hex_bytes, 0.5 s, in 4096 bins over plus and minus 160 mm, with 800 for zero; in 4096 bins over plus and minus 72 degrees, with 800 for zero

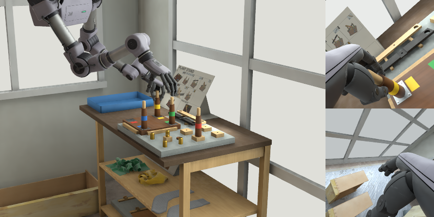R -7 481 2013, 0 100 0, 93 0 -36, 96, tips 15 -12 123, 26 105 124, 5 106 125, -16 106 122, -40 102 103. L -34 710 2788, -1 100 1, -91 0 -42, 19, tips 14 -30 124, 22 -64 125, 5 -63 125, -12 -41 58, -27 -39 53. Base. Camera 1716, 0 27 96, 100 0 0

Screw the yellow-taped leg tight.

8008008008008008000008008008008008008008008008008008008008008008007F9806808800800CC3F3C8067F37F38008008008008008007FF7F47F27FE7F67EF800800800
